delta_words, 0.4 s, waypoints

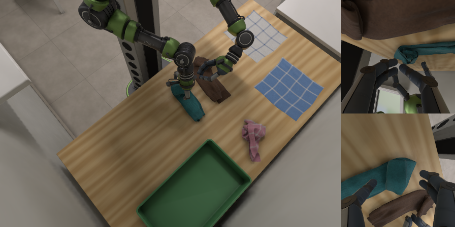R 58 897 449, -10 97 22, -32 -24 92, 91, tips 0 -55 146, 12 54 147, -12 53 147. L 155 879 507, -77 64 -6, 9 0 -100, 3, tips 0 11 146, 12 -9 146, -12 -10 147. Base. Camera 1750, 1 94 33, 100 -1 0

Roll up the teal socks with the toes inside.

R right 5 down 7 away 14 tipnear 12 ccw 1 tipright 5 open 1t500500500i500500500m500500500 L right 0 open 1t500501500i500500500m500500500 B500500500
